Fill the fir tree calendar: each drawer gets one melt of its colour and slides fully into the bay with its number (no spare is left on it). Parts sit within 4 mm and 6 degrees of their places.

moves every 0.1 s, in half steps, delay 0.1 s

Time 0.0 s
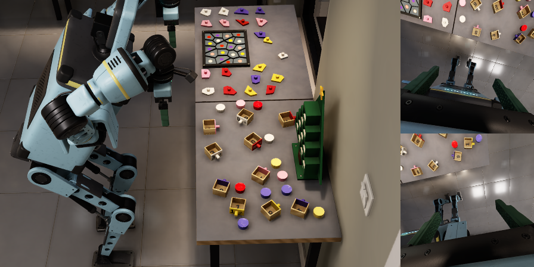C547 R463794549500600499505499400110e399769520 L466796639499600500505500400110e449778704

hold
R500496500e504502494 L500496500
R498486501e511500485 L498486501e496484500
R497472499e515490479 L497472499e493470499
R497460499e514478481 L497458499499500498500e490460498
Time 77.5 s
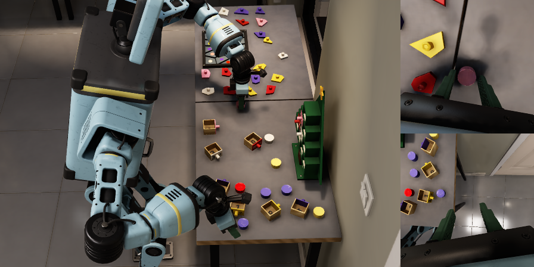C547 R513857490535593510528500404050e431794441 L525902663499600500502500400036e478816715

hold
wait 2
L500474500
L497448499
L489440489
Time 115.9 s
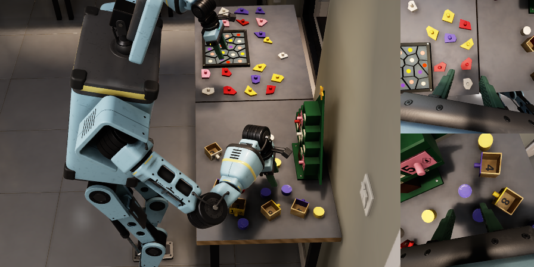C547 R549888557530595495483501401051e491845493 L509858688532594492476500403051e427799734

R477518486503510512500
R488508492
hold
R500500500501500502500
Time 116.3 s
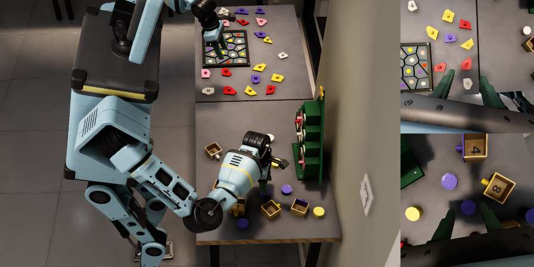C547 R544892554522597496477501403051e489846492 L509858688532594492476500403051e427799734

hold
hold
R502518499
R503536501
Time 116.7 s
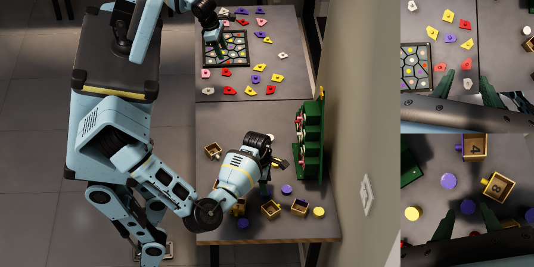C547 R545892554522598496477501403051e489847492 L509858688532594492476500403051e427799734

R500540500
R500532500
R498520501
hold
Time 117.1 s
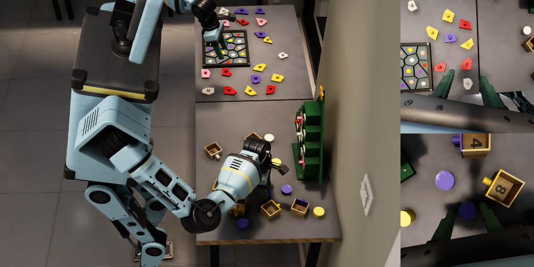C547 R545900554521598496477501403051e488849493 L509858688532594492476500403051e427799734

hold
R500500500499500498483
hold
hold
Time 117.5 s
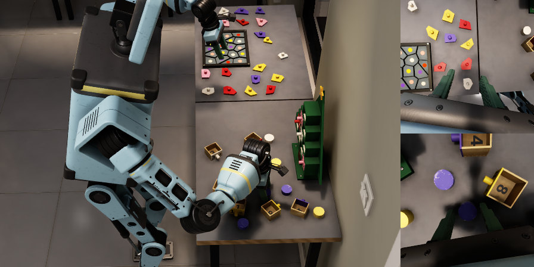C547 R545900554522597496477501403042e487849493 L509858688532594492476500403051e427799734

hold
hold
hold
R502472499
R504448498
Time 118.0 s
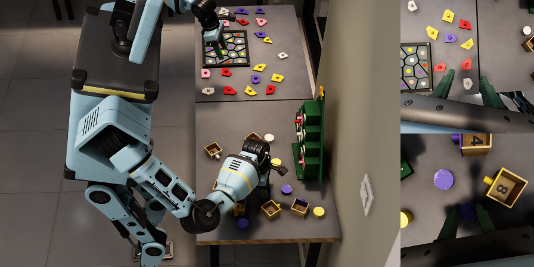C547 R545898554522597496477501403035e488849493 L509858688532594492476500403051e427799734

R514442492500502500500e518472492
R528452480501506502500
R556470464501512502500
R579492450500518500500
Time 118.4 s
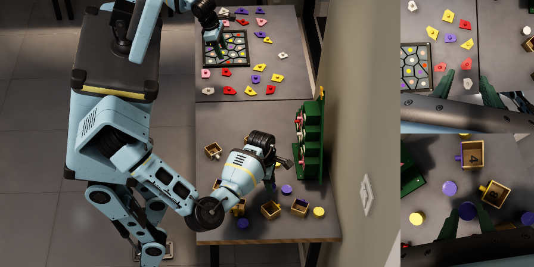C547 R551888550522598495473501404035e492843492 L509858688532594492476500403051e427799734

R588502446500520500500
R586502447500518500500
R569500456500514500500
R548500469499510498500
